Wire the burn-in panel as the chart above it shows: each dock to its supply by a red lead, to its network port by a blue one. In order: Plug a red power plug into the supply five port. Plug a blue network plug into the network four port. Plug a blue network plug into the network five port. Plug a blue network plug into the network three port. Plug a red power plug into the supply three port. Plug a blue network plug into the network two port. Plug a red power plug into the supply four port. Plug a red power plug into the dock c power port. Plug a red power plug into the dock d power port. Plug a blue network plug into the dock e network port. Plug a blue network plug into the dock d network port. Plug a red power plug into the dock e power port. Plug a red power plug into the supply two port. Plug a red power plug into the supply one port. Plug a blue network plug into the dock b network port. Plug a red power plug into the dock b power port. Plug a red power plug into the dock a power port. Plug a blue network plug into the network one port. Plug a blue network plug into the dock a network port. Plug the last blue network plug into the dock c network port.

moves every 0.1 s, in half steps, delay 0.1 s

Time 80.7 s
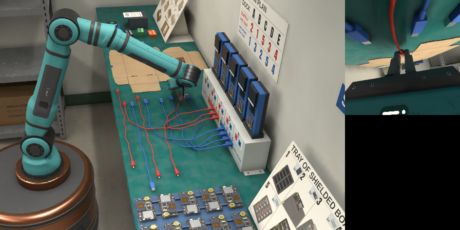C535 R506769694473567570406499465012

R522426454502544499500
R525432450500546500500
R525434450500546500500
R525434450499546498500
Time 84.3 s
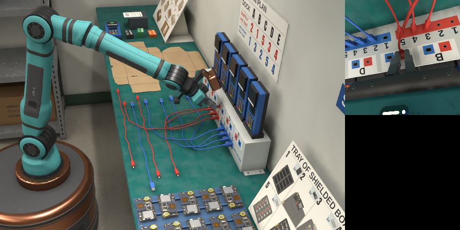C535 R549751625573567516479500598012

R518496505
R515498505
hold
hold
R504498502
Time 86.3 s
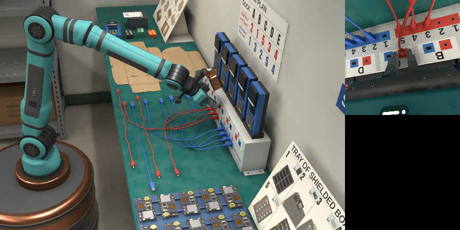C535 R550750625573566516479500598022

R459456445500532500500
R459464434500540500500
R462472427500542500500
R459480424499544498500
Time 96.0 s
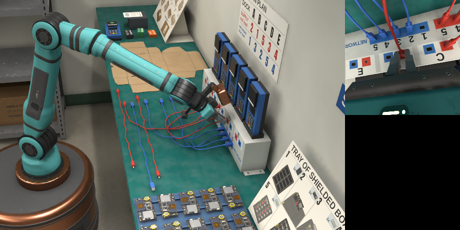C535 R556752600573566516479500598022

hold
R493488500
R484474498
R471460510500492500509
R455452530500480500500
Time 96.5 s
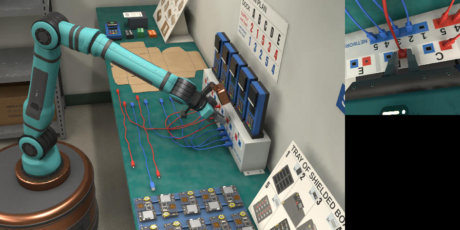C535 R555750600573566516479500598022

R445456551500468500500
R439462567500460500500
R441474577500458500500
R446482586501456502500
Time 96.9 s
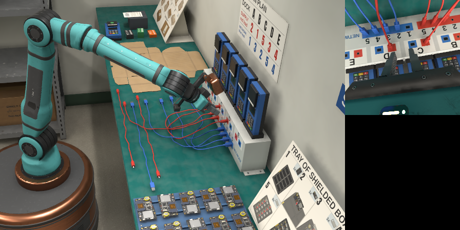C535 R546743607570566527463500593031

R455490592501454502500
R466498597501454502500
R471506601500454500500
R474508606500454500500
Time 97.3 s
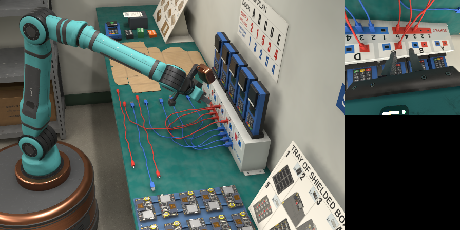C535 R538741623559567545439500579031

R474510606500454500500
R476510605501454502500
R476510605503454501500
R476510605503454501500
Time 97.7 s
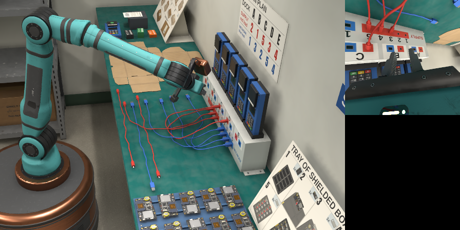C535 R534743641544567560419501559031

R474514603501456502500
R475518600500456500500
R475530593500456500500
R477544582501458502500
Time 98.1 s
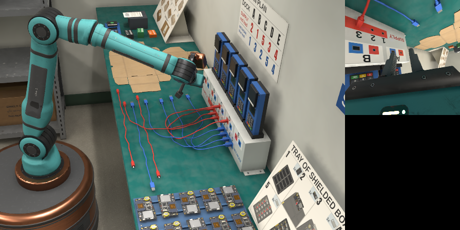C535 R529745660526567570406500535031

R477560570501460502500
R477570560501462502500
R478570550500466500500
R483556540500474500500
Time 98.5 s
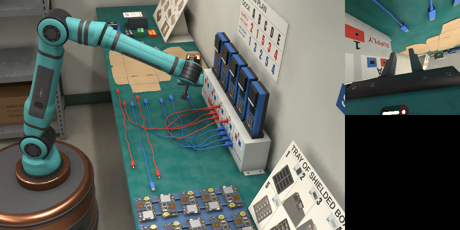C535 R526755673507567574400500510031

R488536525501482502500
R493516512
hold
hold
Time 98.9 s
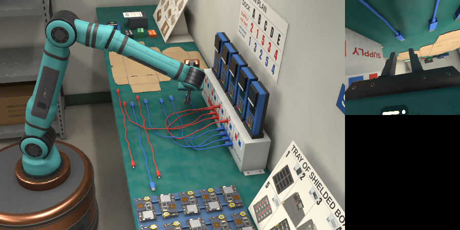C535 R524764679497567574400500497031

hold
R499510506
R498524508
R499540510
R499546510
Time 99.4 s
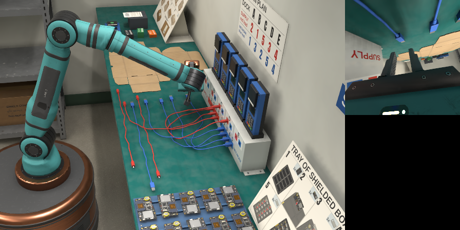C535 R523766679497567575400499496031

R498544508
R497534507
R498520504
hold
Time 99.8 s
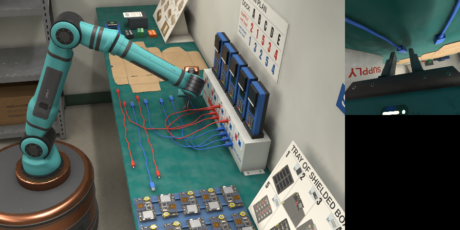C535 R524774681497567575400499496031

hold
hold
R498496501499500498469
hold
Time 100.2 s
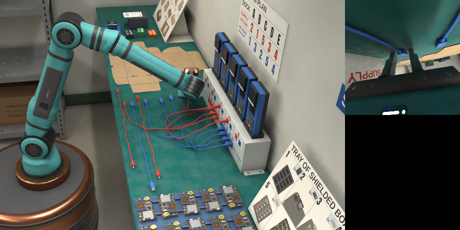C535 R524775681497567575400499496031

hold
hold
hold
R497498499
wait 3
R499482498500502500500
R499462491500506500500
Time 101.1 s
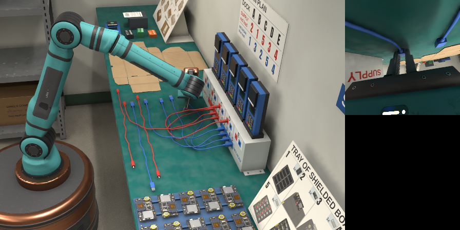C535 R524775681497567574400500496014

R502434477500514500500
R504414462500520500500
R509402444500528500500
R510400429500532500500
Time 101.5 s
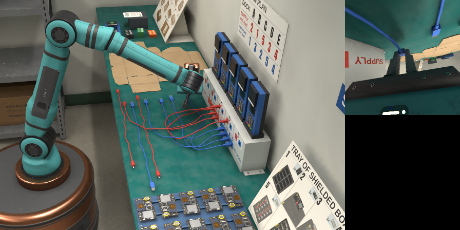C535 R524766677503567574400500504014

R512402420502536499500
R513406415499536498500
R517422405499538498500
R520438396499538498500
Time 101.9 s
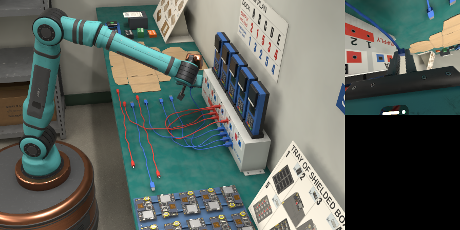C535 R527748663518566572403499525014

R522462385500538500500
R525480378499538498500
R526492375499538498500
R525496374499536498500
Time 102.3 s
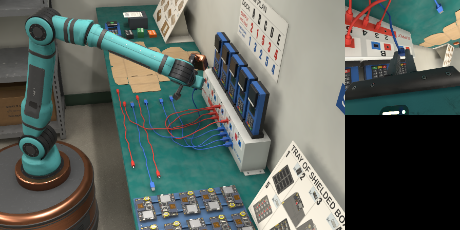C535 R531740643535566566412499547014

R525498374498536501500
R525500374498536501500
R526500373497538499500
R526500373499538498500
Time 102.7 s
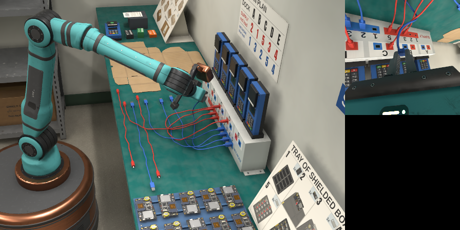C535 R536739619549566557425499566014

R526498373499536498500
R526500373497536499500
R526500373497536499500
R529502373497538499500
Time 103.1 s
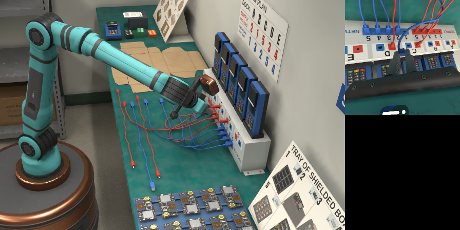C535 R541739595561566544442499581014

R537512378500536500500
R547520385499536498500
R556536403497532499500
R559544425497530499500
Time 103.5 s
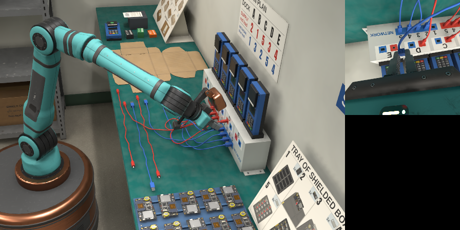C535 R547741573569567529462499592014

R549546458498524501500
R538540485499518498500
R520522501499510498500
hold
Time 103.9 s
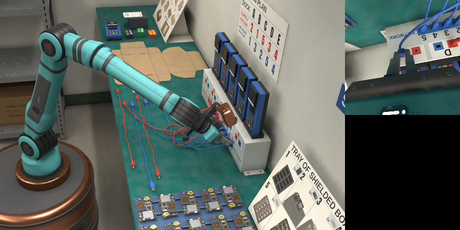C535 R557750562572567518477499597014

hold
R498498501
hold
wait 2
R504498502
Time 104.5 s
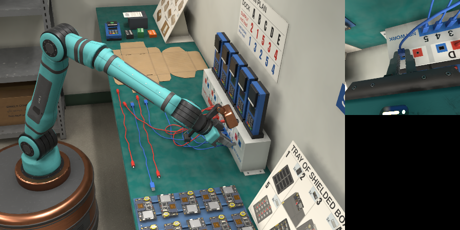C535 R558751563573567516479500598014

R509498503
R515498505
R519496507
R520496506
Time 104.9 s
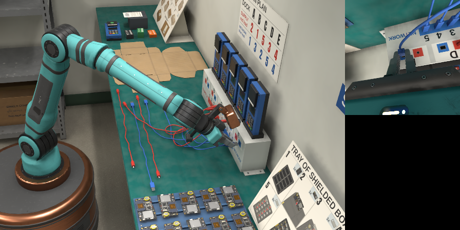C535 R560751563573567516479500598014

R522496507
R519496507
R523496506
R523496506
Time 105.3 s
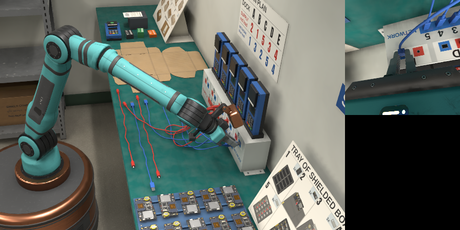C535 R562751563572568516478500598014

hold
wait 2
R507496503
hold
R509496503
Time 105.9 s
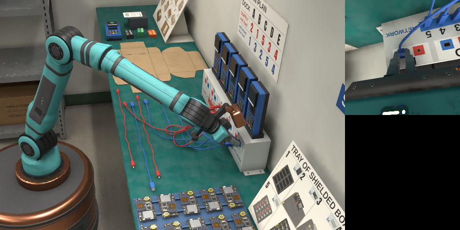C535 R565751564572567516479500598014

hold
R511498505
hold
hold
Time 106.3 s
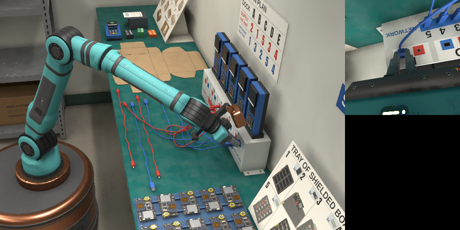C535 R565751564572568516479500598014

R507498503
R501498502
R498498501
R496496501
hold
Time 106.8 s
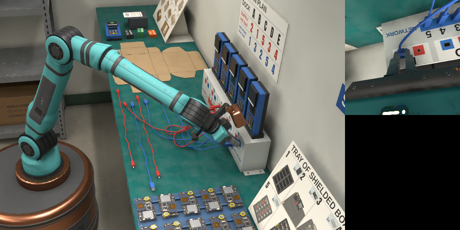C535 R565751564572567516479500598014

R495496503
hold
hold
R497496502500498500510
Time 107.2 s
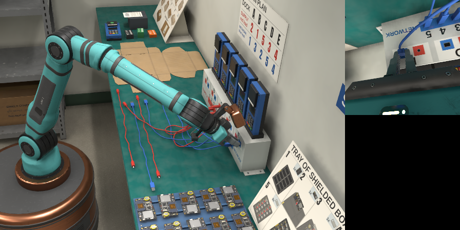C535 R565751564573567516479500598014

R496496501500498500507
R496496501
hold
R494488502
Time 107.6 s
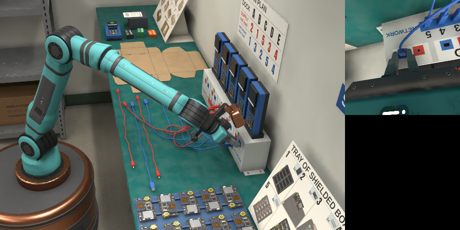C535 R564751564573567516478500598021

R486474500
R467458512500494500506
R445450536500482500500
R429452566500468500500
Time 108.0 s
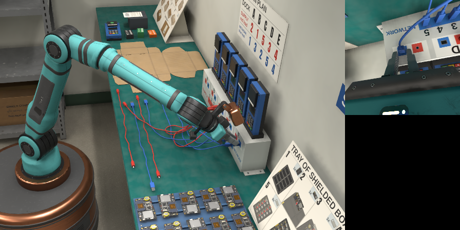C535 R562748564573567517478500597027

R422462585500460500500
R423476601500454500500
R429486611500454500500
R435496619501452502500
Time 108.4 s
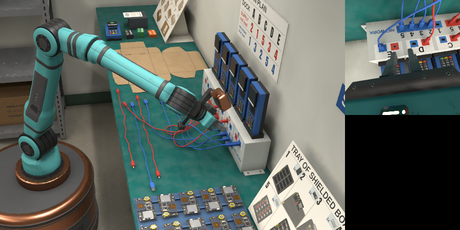C535 R549741578567566532457500590027

R440500623501454502500
R441506625501452502500
R442506627500452500500
R442506627500452500500
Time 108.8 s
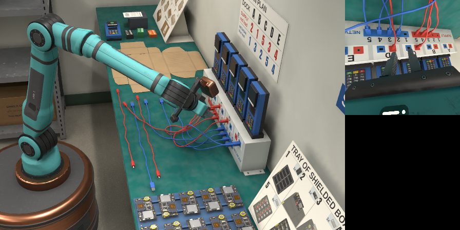C535 R538741600555567550433500574027

R442506627501454502500
R442506627501454502500
R442508627501452502500
R442508627503452501500
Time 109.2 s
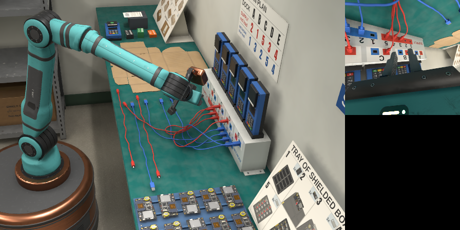C535 R528743623539567563414501552027

R442506627503452501500
R442508627501454502500
R443510624500454500500
R445522617500454500500
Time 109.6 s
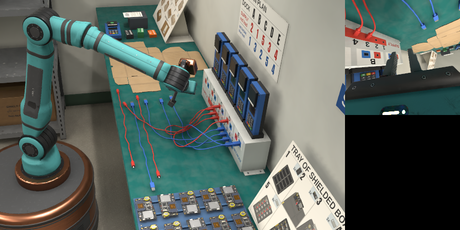C535 R518744645519567572403500525027

R448540606501456502500
R455558592501458502500
R460572574501462502500
R470574556501468502500
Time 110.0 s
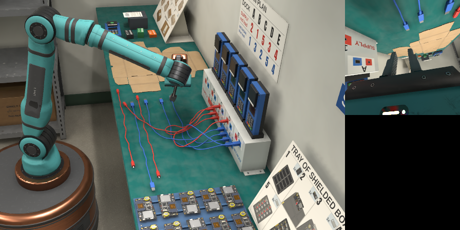C535 R509751665498567574400500497027

R476562540501476502500
R486540526500486500500
R492518513
R496504505500498500500
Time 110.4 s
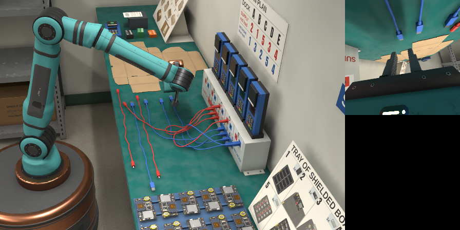C535 R504763673486567573402500481027

hold
R498498501
hold
R497504502
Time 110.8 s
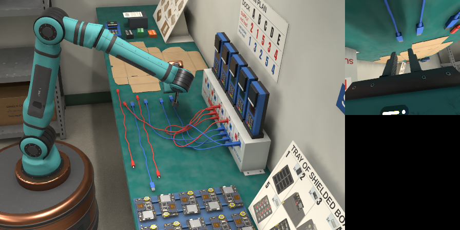C535 R504764674485567573402500480027

R498516504
R498532508
R498544511500498500500
R495546511
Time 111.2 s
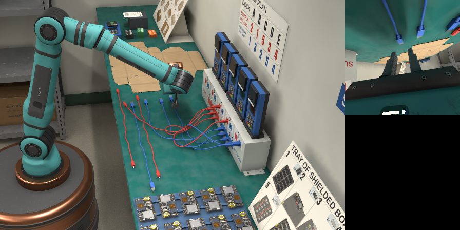C535 R504767674485567573402500480027

R496542508
R498526504
R498512501
R498502501
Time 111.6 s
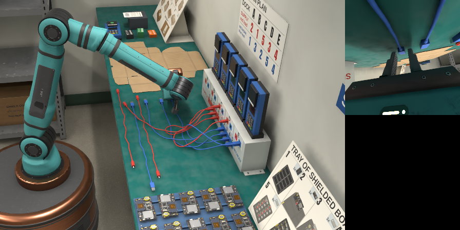C535 R504775676484567573402499479027

hold
R498498501500500500473
hold
hold
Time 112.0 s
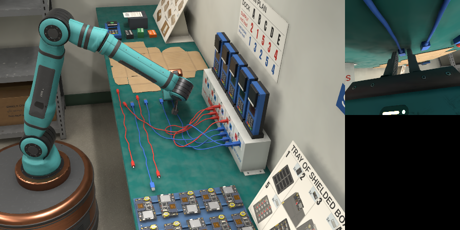C535 R504775676484567573402500479015

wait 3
R498482497499504498500
R502462492499508498500
R507434478499518498500
R514416467500526500500
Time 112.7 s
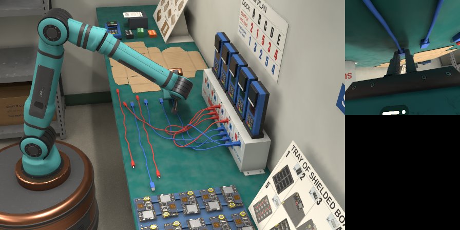C535 R504773675486567573402500481014

R521408452502536499500
R526406442502540499500
R532410436502544499500
R534414435500544500500
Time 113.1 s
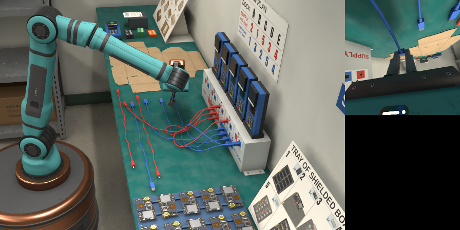C535 R508757667501566575400500501014

R536424431499544498500
R537434425499544498500
R540454416499544498500
R542470408500544500500
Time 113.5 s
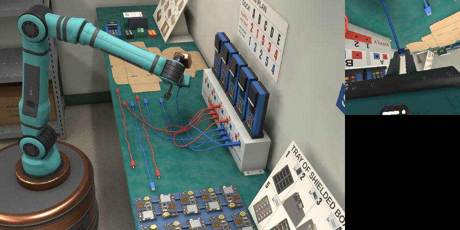C535 R514743654521566572404500529014

R545486401500544500500
R547494397499544498500
R549498396499544498500
R548498394499546498500
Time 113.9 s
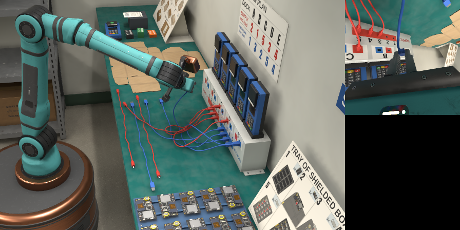C535 R523739637540566564416499554014

R548500394497546499500
R546500395497544499500
R548502394497544499500
R549504393499544498500
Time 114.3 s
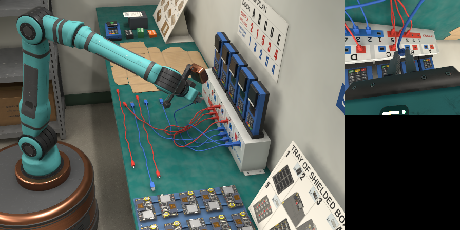C535 R532739617556566550434499575014

R554512393499546498500
R556522396499544498500
R560536413497542499500
R559544433497538499500
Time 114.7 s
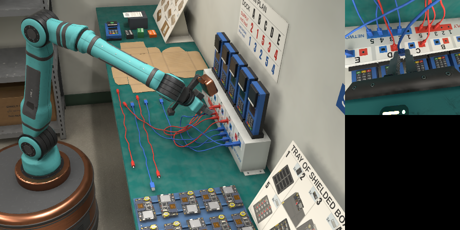C535 R542741597567566533457499590014

R548546464497530499500
R534538487499522498500
R517524501499512498500
hold
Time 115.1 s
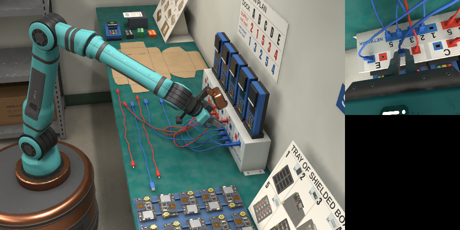C535 R551749588573566518476500597014

hold
hold
hold
R505498504
R511498505
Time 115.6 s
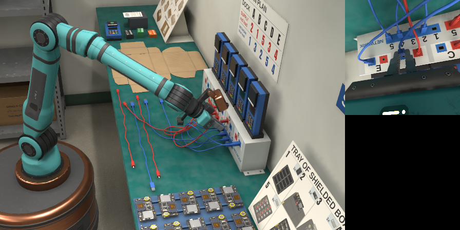C535 R552751588573566517478500598014

R516498506
R519498507
R520496506
R522498505
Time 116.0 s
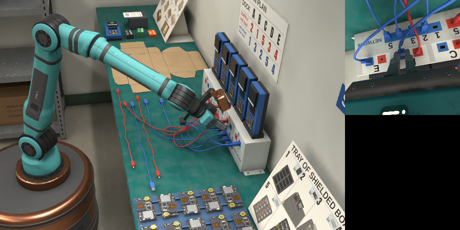C535 R555751589573566517478500598014

R523498506
R523498506
R518498505
R512498504
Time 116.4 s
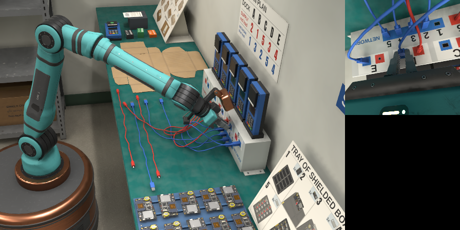C535 R558751590573567517478500598014

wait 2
R505498504
R502498503
R498498501
R496498501
